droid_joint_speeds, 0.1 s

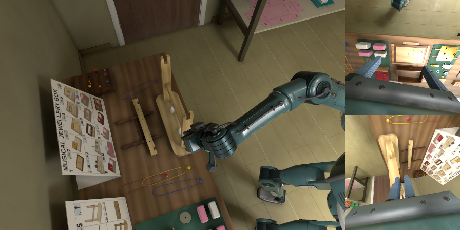R joints 120 -6 -122 51 100 -84 100, 628 -49 341, 43 -37 -82, 75 66 9, 11. L joints 66 81 -49 134 92 -102 71, 328 325 244, 13 5 -99, -35 94 0, 110. Torso joints 367. Base. Camera 609 253 1097, 11 -43 -90, -98 -21 -2

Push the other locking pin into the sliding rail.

[-0.40, -0.09, -0.13, -0.13, -0.08, -0.20, 0.34, 1.00, 0.00, -0.01, 0.00, 0.00, 0.00, -0.01, 0.01, 0.00, 0.000, 0.000, 0.000, 0.00]
